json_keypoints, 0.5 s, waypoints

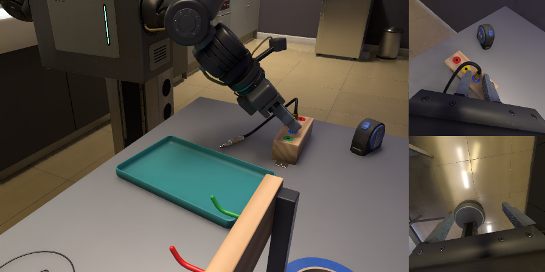R 554 -260 225, 0 0 -100, 0 -100 0, 110. L 240 580 68, -35 63 -69, 88 48 -1, 27. Camera 895 656 370, -82 -33 -47, -38 93 1
{"right": {"points": [554.0, -259.8, 345.5, 553.9, -194.8, 225.5, 554.0, -324.8, 225.5]}, "left": {"points": [281.9, 504.0, 150.7, 260.6, 590.8, 67.4, 219.6, 568.5, 67.7]}}

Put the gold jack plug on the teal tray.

{"right": {"points": [553.6, -260.0, 345.7, 553.6, -195.0, 225.7, 553.6, -325.0, 225.7]}, "left": {"points": [281.4, 504.8, 150.3, 248.6, 585.2, 66.9, 231.0, 575.7, 67.0]}}
